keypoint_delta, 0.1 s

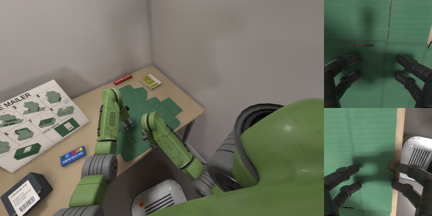R -59 707 287, -7 99 10, 60 12 -79, 60, tips 18 -39 140, 18 37 139, -18 33 139, -18 -39 140. L -225 704 405, 5 100 4, -60 0 80, 66, tips 18 41 143, 18 -41 142, -18 -41 143, -18 40 142. Base. Camera 718, 0 81 59, 100 0 0

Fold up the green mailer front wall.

R498506504498499502503500495t500501500i500503501m500497500r500501500 L501522494498499507505500498t500499500i500493505m500500500r500500500 B500500500
